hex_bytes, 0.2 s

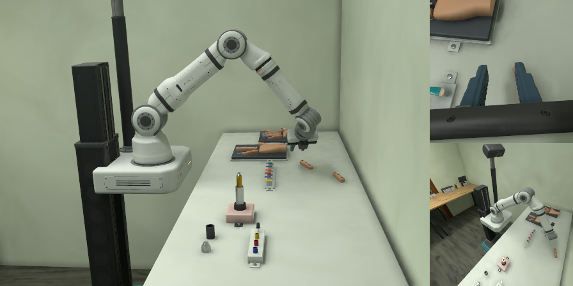R 301 500 1832, -5 65 76, 100 -1 7, 32. Base. Camera 581, -1 25 97, 100 4 0

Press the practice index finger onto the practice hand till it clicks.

7448A27B890182E731B47800800800
